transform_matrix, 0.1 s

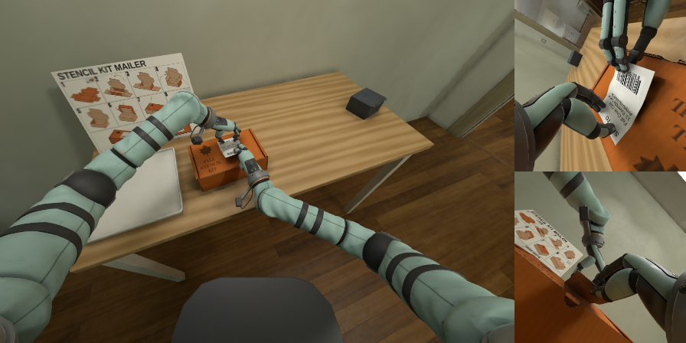R 542 65 890, 78 41 -47, 44 18 88, 0, tips 12 34 104, 18 44 104, 4 44 105. L 620 103 873, 19 5 -98, -34 94 -2, 32, tips 12 -18 104, 18 -61 105, 3 -63 106. Base. Head 0 46. Camera 148 0 1337, 58 0 -81, 0 -100 0
right matrix: -0.448 0.442 0.777 0.542 0.893 0.175 0.414 0.065 0.047 0.880 -0.473 0.890; gripper: 0.000; thumb: 0.012 0.034 0.104; index: 0.018 0.044 0.104; middle: 0.004 0.044 0.105
left matrix: -0.923 -0.338 0.187 0.620 -0.335 0.941 0.049 0.103 -0.192 -0.017 -0.981 0.873; gripper: 0.032; thumb: 0.012 -0.018 0.104; index: 0.018 -0.061 0.105; middle: 0.003 -0.063 0.106
base: 0.000 0.000 0.000
head: -0.001 0.803

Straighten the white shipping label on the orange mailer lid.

right matrix: -0.447 0.444 0.777 0.542 0.893 0.174 0.415 0.065 0.048 0.879 -0.474 0.890; gripper: 0.001; thumb: 0.012 0.032 0.104; index: 0.018 0.046 0.104; middle: 0.004 0.046 0.105
left matrix: -0.923 -0.338 0.186 0.620 -0.334 0.941 0.049 0.105 -0.192 -0.017 -0.981 0.869; gripper: 0.039; thumb: 0.013 -0.013 0.104; index: 0.018 -0.066 0.105; middle: 0.003 -0.064 0.106
